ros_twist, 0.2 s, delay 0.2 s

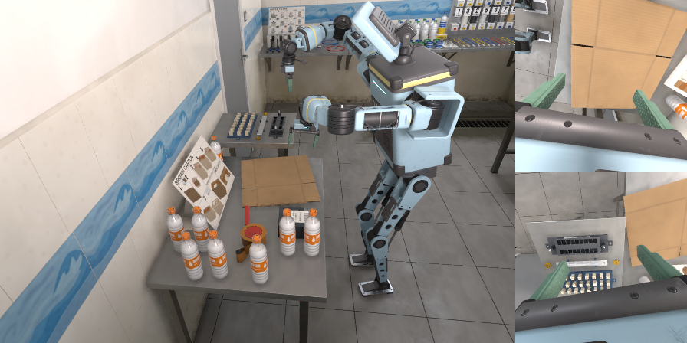R 465 -404 397, 0 0 -100, 0 100 0, 110. L 446 -24 237, 15 -5 -99, 99 -6 15, 110. Base. Camera 654 1379 1044, 1 -83 -56, -100 3 -7

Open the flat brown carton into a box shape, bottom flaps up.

right_twist: {linear: {x: 0.000, y: 0.000, z: 0.000}, angular: {x: 0.00, y: 0.00, z: 0.00}}
right_gripper: {position: 0.110}
left_twist: {linear: {x: -0.015, y: 0.013, z: -0.001}, angular: {x: 0.08, y: 0.08, z: 0.06}}
left_gripper: {position: 0.110}
cmd_vel: {linear: {x: 0.000, y: 0.000}, angular: {z: 0.00}}
